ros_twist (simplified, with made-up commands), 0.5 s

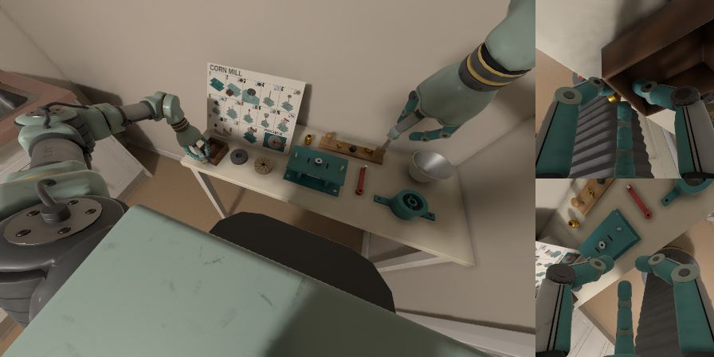R 470 -138 370, 31 6 -95, -90 -29 -32, 29, tips 0 -23 147, 19 11 146, -19 11 146. L 436 460 38, -5 -30 -95, 99 -14 0, 23, tips 0 19 146, 16 -9 146, -18 -11 146. Base. Camera 90 28 640, 49 20 -85, 37 -93 0

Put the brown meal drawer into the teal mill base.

right_twist: {linear: {x: 0.000, y: 0.000, z: 0.000}, angular: {x: 0.00, y: 0.00, z: 0.00}}
right_gripper: {position: 0.029}
right_thumb: {thumb_x: 0.000, thumb_y: 0.000, thumb_z: 0.000}
right_index: {index_x: 0.000, index_y: 0.000, index_z: 0.000}
right_middle: {middle_x: 0.000, middle_y: 0.000, middle_z: 0.000}
left_twist: {linear: {x: 0.000, y: 0.000, z: 0.000}, angular: {x: 0.00, y: 0.00, z: 0.00}}
left_gripper: {position: 0.010}
left_thumb: {thumb_x: 0.000, thumb_y: -0.012, thumb_z: 0.000}
left_index: {index_x: -0.012, index_y: 0.007, index_z: 0.002}
left_middle: {middle_x: 0.000, middle_y: 0.002, middle_z: 0.000}
cmd_vel: {linear: {x: 0.000, y: 0.000}, angular: {z: 0.000}}
